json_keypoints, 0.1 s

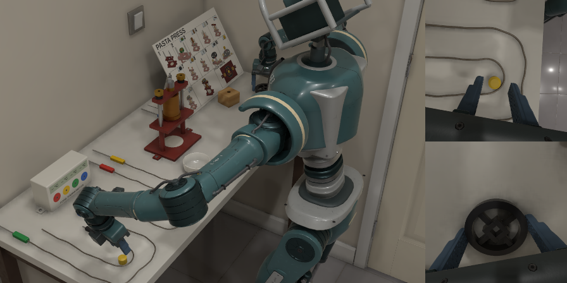R 437 -558 862, 0 0 -100, 94 35 0, 87. L 344 470 914, -6 -34 -94, -99 17 0, 40. Base. Camera -448 1280 2021, 43 -70 -57, -85 -52 0
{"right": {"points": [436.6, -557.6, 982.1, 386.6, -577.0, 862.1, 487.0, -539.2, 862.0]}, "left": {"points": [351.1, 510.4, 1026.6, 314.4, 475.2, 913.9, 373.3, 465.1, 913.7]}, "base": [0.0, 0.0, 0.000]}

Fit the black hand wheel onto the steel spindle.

{"right": {"points": [436.3, -557.8, 993.1, 389.8, -575.9, 873.3, 482.1, -541.3, 872.8]}, "left": {"points": [351.1, 510.0, 1027.0, 314.5, 474.9, 914.2, 373.3, 464.8, 914.1]}}
